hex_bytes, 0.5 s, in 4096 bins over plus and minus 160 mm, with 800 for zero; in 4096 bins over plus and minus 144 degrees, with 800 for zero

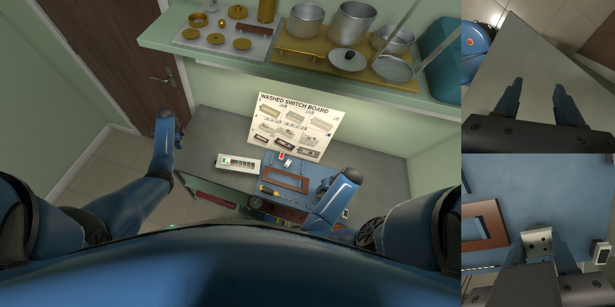R 453 847 233, 0 100 0, 96 0 -29, 44. L -276 810 496, 0 100 0, -12 0 99, 50. Base. Camera 1752, 0 88 47, 100 0 0

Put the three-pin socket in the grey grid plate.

8673246348007FB8FAAED80080080080080080077A800800800
